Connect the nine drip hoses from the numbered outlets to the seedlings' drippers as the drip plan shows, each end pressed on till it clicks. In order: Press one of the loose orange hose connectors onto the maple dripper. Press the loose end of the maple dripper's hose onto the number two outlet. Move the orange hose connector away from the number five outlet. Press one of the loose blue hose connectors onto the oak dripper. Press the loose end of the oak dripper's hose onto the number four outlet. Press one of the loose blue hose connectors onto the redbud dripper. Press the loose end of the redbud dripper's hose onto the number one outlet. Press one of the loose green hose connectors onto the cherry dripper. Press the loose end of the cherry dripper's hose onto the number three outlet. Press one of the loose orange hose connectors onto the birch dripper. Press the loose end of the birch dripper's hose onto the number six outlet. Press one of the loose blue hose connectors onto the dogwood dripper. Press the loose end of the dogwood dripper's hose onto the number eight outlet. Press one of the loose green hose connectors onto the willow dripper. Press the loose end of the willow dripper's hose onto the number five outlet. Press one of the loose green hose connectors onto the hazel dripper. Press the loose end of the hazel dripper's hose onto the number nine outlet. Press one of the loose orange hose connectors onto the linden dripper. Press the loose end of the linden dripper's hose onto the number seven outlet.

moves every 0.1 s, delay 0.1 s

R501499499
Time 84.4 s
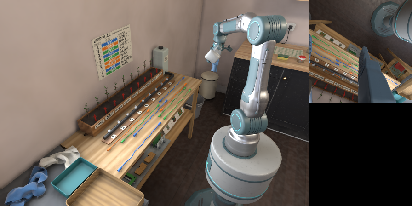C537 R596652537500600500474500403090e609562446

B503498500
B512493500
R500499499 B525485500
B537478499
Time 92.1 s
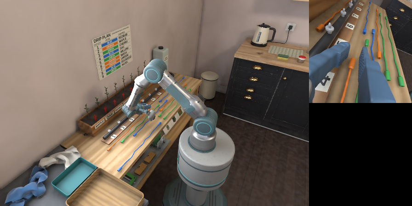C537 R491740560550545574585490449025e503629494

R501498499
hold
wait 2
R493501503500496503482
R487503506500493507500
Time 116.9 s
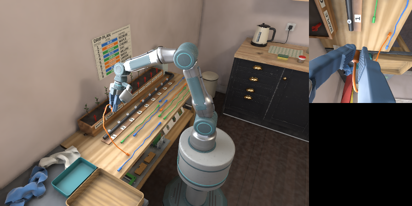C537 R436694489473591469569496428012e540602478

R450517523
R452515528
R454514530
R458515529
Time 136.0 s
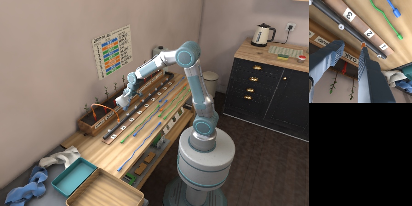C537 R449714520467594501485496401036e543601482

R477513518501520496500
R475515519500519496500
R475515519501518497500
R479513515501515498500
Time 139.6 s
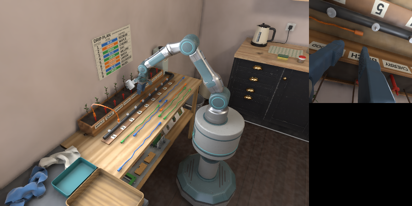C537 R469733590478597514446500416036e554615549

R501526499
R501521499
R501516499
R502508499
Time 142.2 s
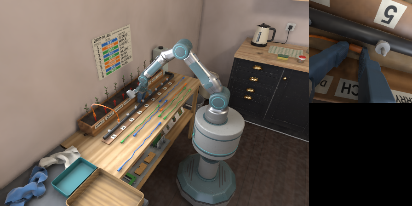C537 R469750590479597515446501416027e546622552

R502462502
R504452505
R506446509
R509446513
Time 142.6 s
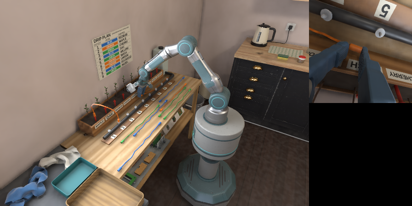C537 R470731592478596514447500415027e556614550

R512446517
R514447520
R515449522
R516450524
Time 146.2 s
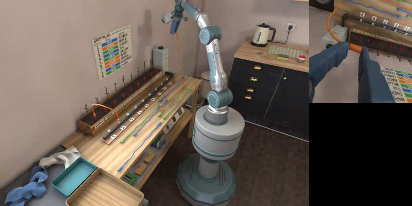C537 R539631653479596515443500418027e590605565

R513498495500501499500
R513499495500501499500
R513498495
R513499495500501500500
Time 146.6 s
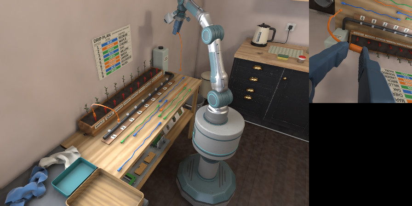C537 R543631652479597515442500419027e592604563

R513498496
R512498496500502500500
R508498497
R504499498
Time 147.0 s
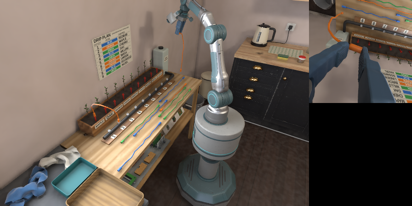C537 R548631651479597515440500420027e595602560

R501499498
hold
hold
R506498497
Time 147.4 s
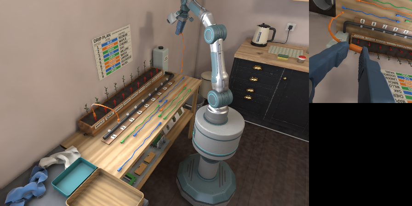C537 R548631651480597515440500420027e595602559

R511498496501501500500
R514498495
R513498495500501500500
R513499496500501500500
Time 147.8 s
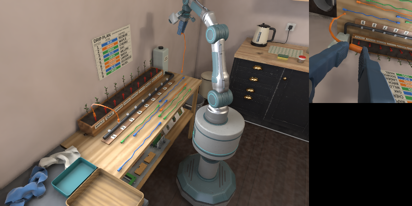C537 R552631650480597516439500421027e598601556

R513499496500501500500
R513499495500501500500
R512498495500502500500
R508498497
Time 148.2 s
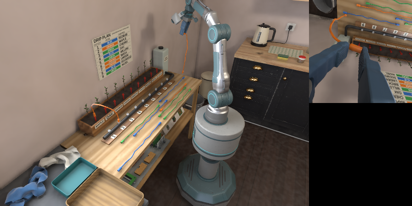C537 R557631648480597516438500422027e600600554

R504498498
hold
hold
hold
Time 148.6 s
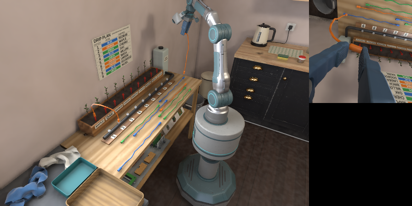C537 R558631648480597516437500422027e600600553

R500508498
R499519499
R498533499501500499500
R496541496
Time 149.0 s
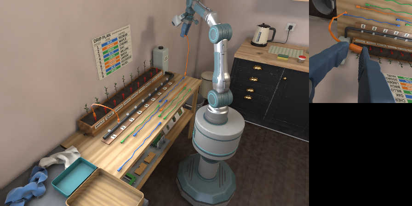C537 R557636649480597516437500422027e600599552

R487539484
R477530472
R469519463
R467515459
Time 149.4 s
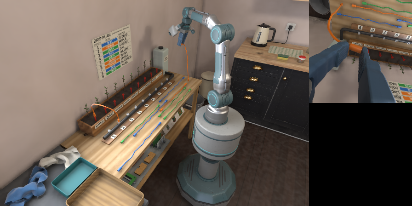C537 R550651642481597517437502422027e601597545

R467514458
R467516459
R468521460
R470526462
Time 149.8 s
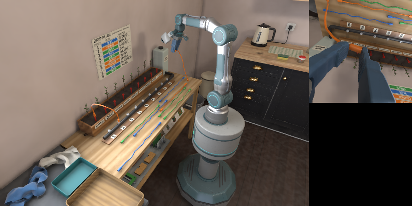C537 R534660624481597518437502422027e602596535

R473531464
R476535467
R477539468
R478541470
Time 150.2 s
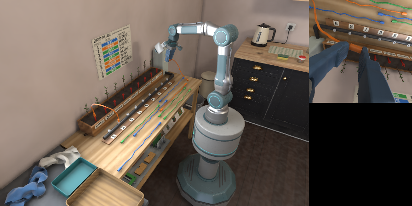C537 R525672612481597518437502422027e602595533

R479542472
R481542473
R481542473
R481543473
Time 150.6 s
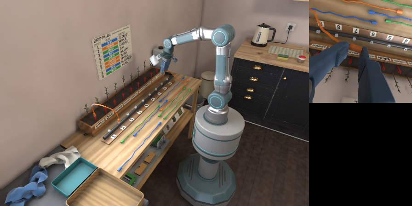C537 R515692599481597517437502422027e598596534

R481544474
R482545475
R483546477
R484547478
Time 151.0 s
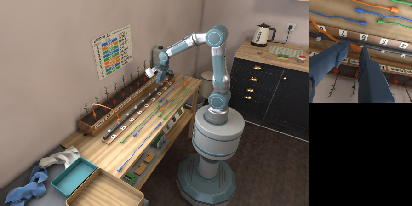C537 R507711589481597517437502422026e588598537

R486548480
R488547482
R491542487
R494536491
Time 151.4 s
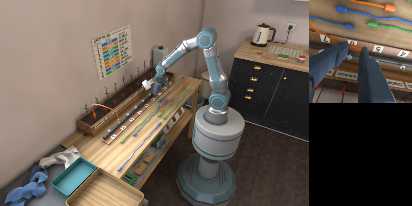C537 R501731582481597517437501422026e575602541

R497528494500500500500
R498524496
R499522497
R500521498
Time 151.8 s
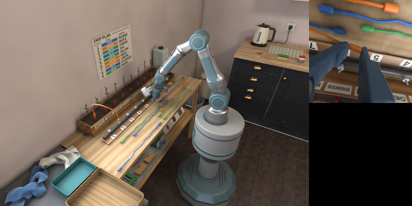C537 R500742580481597517437502422026e567606544

R501519499
R501517499
R501510499
hold
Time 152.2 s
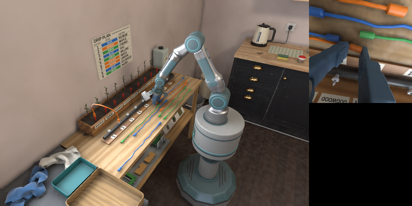C537 R500749580481597517437502422026e562609546

hold
hold
hold
R500499500
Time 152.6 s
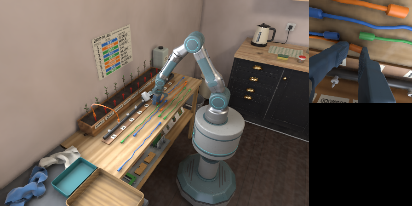C537 R500749580481597517437501422027e562609546

hold
R500499501
hold
hold
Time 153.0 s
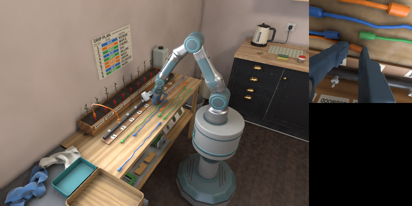C537 R499749580481597517437501422027e562609546

hold
hold
hold
hold
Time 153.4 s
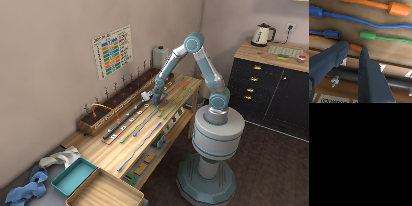C537 R499749580481597517437501422026e562610546

R501499500500500500515
R501499499500500500509
hold
hold
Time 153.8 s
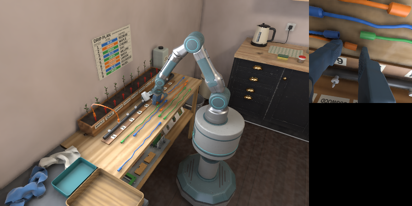C537 R499749580481597517437501422042e562610546

R500499499
hold
R500497499
R501489499
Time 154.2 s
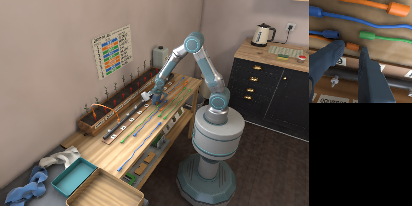C537 R499749580481597517437502422036e562609546

R501480498500499500488
R501474495500497498500
R502475490501495495500
R503483484501491491500
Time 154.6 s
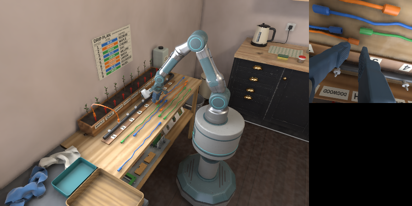C537 R499742579482597517439503420024e566607544

R505492479501488487500
R506497477501486485500
R507497477502486485500
R507496479502486485500
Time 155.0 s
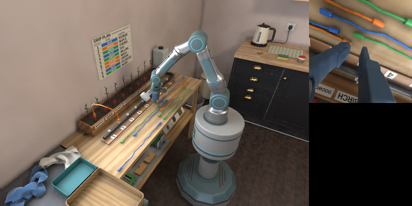C537 R501738570499598518458516411024e565606538

R507496479501486485500
R506497480501486485500
R506497480501486485500
R506496481501486485500
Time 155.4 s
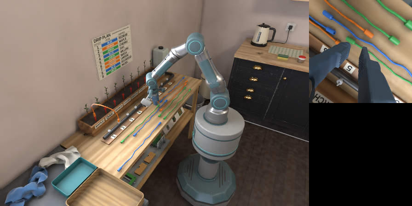C537 R504737561516596522481524405024e560608534

R506496481501486485500
R506496482501486485500
R506496482501487485500
R506496482501487485500
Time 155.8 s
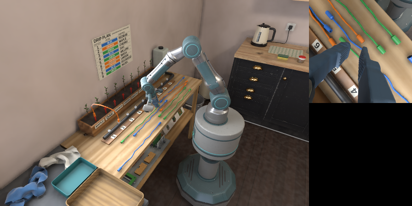C537 R506736554531591528506528404024e554612529

R506496482501486485500
R505496482501486485500
R505496483501486485500
R505495483502486485500
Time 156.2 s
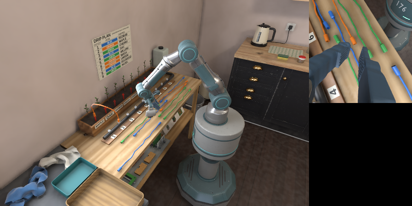C537 R508735546543582537530525408024e549616523

R506495483502486485500
R505495482501486485500
R505496482501486485500
R505495482501486485500
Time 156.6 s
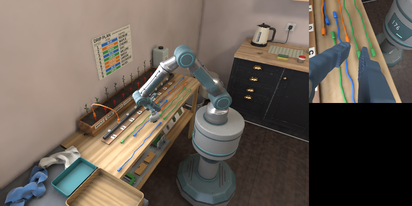C537 R509733540550573547551519416024e545619518

R505495481502487485500
R505495481502487485500
R505496481502486485500
R505498481501486485500
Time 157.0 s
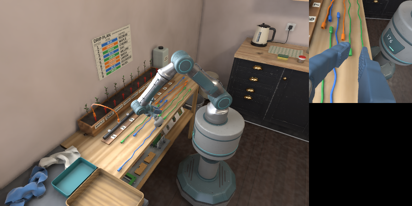C537 R511732531554559561571507430024e540625507

R505502481501487485500
R504512485501488487500
R503520489501489489500
R503524494501492491500
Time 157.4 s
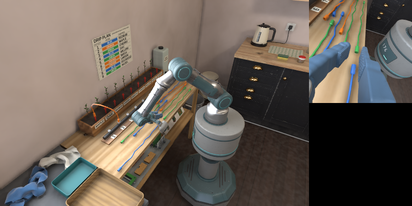C537 R512735524552549570582495443024e537630500

R503521497501495494500
R502513500
R502504500499499500500
hold
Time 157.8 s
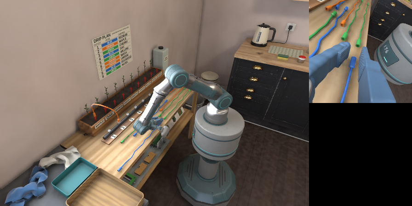C537 R512742523551544574585489448024e533638495

hold
hold
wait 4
R500503500501501500494
R500508500
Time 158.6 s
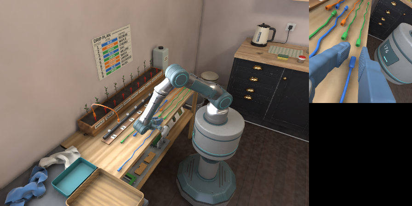C537 R512743523551544574585489448023e533638495

R500511500
R501510500500501501500
R501508500
R502506500
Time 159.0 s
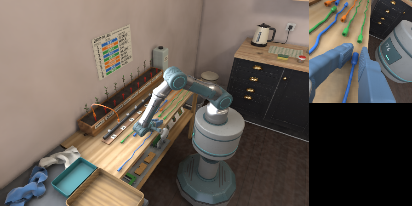C537 R512747522552544573584490447018e531641494

hold
hold
R501500500499500500491
R501500500499500500482
hold
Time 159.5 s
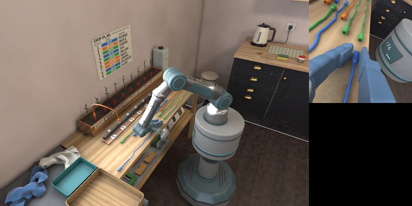C537 R512748522552544573584490447017e530642494

hold
hold
hold
R501491501
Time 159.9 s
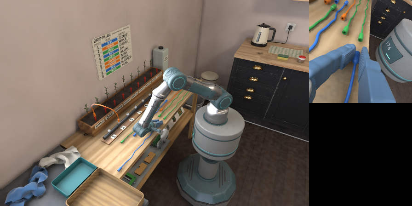C537 R512748522552544573584490447012e530642494

R498481503498500501500
R490470511495501505500
R480466520491502508500
R473464527488504511500
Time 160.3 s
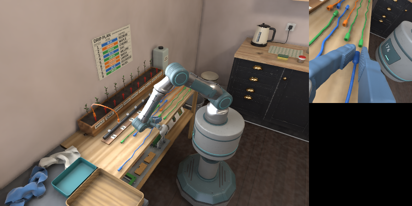C537 R508738526550552569584491446012e535632500

R470465529486504513500
R468466530486503514500
R468466529486503513500
R468466529486504513500
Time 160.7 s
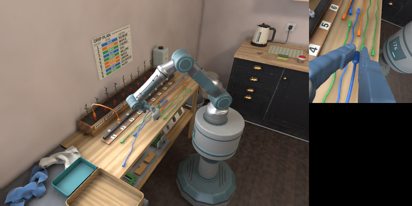C537 R495724538542573554582494443012e543621514

R468465529486504514500
R467466528486503514500
R466467525485503514500
R464471521485504514500
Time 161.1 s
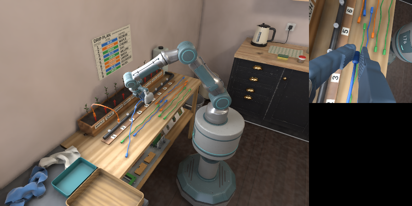C537 R483712548531587537580497440012e548616523

R463474517486504514500
R461480508486504513500
R458486499486503514500
R454495487485503514500
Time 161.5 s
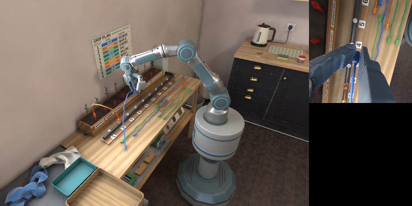C537 R464702553513598514576499436012e548617532

R452501479485504514500
R451504474485504514500
R451504473485504514500
R451503473485504515500
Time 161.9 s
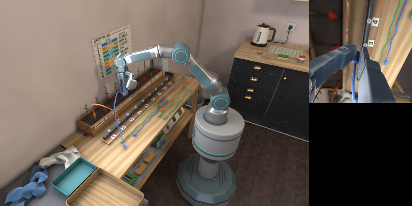C537 R444703544495600493573499432012e540623534

R451504474485504514500
R451504474485504514500
R454507475485504513500
R463512479487503511500
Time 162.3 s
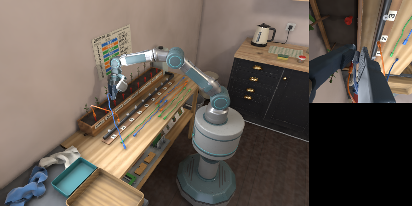C537 R426705535479595477570498429012e534629536

R474517485491502509500
R485519491495502506500
R494518495497501503500
R500513497
